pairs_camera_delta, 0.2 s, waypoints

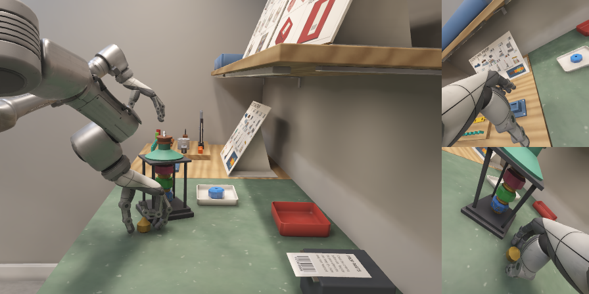R -181 182 877, -3 98 18, 89 -6 46, 46, tips 13 20 134, 26 81 135, 7 82 136, -10 44 69. L -274 -103 1325, -3 98 18, -92 4 -38, 104, tips 9 10 133, 25 -112 135, 6 -113 135, -11 -113 131. Base. Camera 360, 3 -98 -18

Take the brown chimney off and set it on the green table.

R: position x=+1 y=-39 z=-7 grip=+1 thumb thumb_x=+0 thumb_y=+0 thumb_z=+0 index index_x=+0 index_y=+0 index_z=+0 middle middle_x=+0 middle_y=+0 middle_z=+0 ring ring_x=+0 ring_y=+0 ring_z=+2 | L: position x=+0 y=+0 z=+0 rotation rx=+0.0 ry=+0.5 rz=+0.0 | base forward=+0 left=+0 turn_left=+0.0
